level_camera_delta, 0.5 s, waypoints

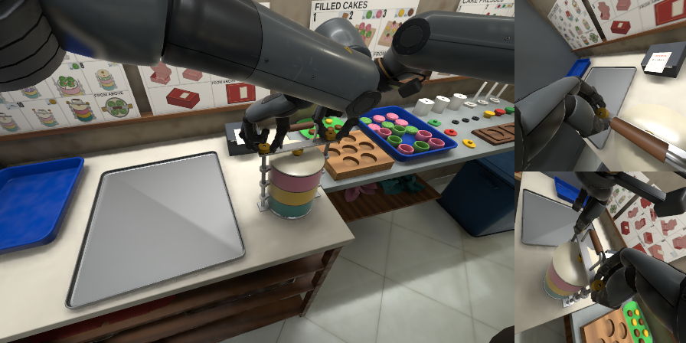R 174 289 437, 0 100 0, -89 0 45, 19, tips 16 28 123, 25 64 124, 6 63 124, -13 40 64. L 18 289 390, 0 100 -1, 95 0 -30, 19, tips 17 -30 123, 25 -66 125, 6 -65 125, -13 -40 65. Base. Head -7 43. Camera 511, 0 69 73, 100 0 0

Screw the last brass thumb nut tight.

R500500500500538500485t503519494i499493498m500491497r500500494 L500499501500576499485t502483495i499511497m500511496r500500494 B500500500 E501500
